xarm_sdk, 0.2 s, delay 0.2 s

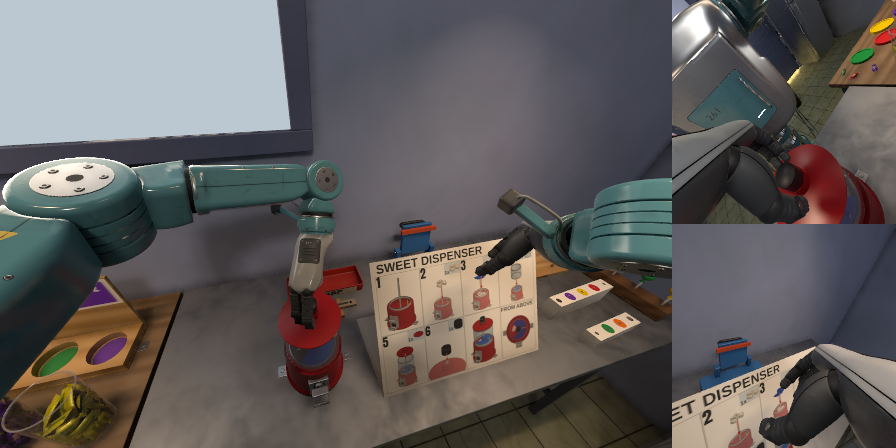R 449 -271 312, 29 29 -91, 70 -72 0, 29, tips 16 17 124, 15 78 126, 7 44 74. L 419 52 232, 1 0 -100, 100 -7 1, 48, tips 15 -15 124, 21 -78 125, 4 -78 126. Base. Camera 157 0 598, 82 0 -58, 0 -100 0
right.set_servo_cartesian([449.4, -270.6, 312.5, -179.9, -24.2, 44.2])
right.set_gripper_position(256)
right.move_thumb(15.6, 16.7, 124.3)
right.move_index(15.4, 77.6, 125.5)
right.move_middle(6.6, 43.6, 73.6)
left.set_servo_cartesian([418.7, 52.4, 232.4, 179.7, 0.1, 86.3])
left.set_gripper_position(428)
left.move_thumb(14.9, -14.9, 123.9)
left.move_index(21.1, -78.2, 125.4)
left.move_middle(4.3, -78.4, 125.6)
base.move(0.0, 0.0, 0.0)

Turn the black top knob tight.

right.set_servo_cartesian([449.2, -270.5, 312.5, -179.9, -24.2, 44.2])
right.set_gripper_position(259)
right.move_thumb(15.5, 16.8, 124.3)
right.move_middle(6.6, 43.6, 73.7)
left.set_servo_cartesian([417.3, 53.6, 232.3, 180.0, -0.3, 137.4])
left.move_thumb(15.0, -15.8, 123.6)
left.move_index(21.1, -78.1, 125.4)
left.move_middle(4.3, -78.3, 125.6)
base.move(0.2, 0.1, 0.0)
